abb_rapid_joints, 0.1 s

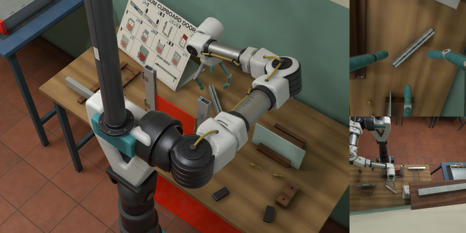R joints 92 10 -108 96 80 -72 110, 575 94 198, 14 -1 -99, 92 -36 14, 86, tips 0 -49 200, 43 25 200, -43 25 200. Torso joints 420. Base. Camera -484 -554 1569, 48 38 -79, 62 -79 0
MoveAbsJ [91.6,9.6,-107.9,95.6,80.3,-72.5,110.1], vmax, fine, tool0;
g_MoveTo 85.5;
Set_thumb [0.0,-49.0,199.9];
Set_index [42.6,24.8,199.6];
Set_middle [-42.6,24.7,199.8];
Set_torso [419.9];
Set_base [0.0,0.0,0.0];

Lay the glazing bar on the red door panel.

MoveAbsJ [85.2,5.4,-107.8,79.1,83.9,-70.1,108.1], vmax, fine, tool0;
g_MoveTo 85.9;
Set_thumb [0.0,-49.2,199.9];
Set_index [42.9,24.9,199.6];
Set_middle [-42.8,25.0,199.8];
Set_base [0.1,-0.1,0.0];
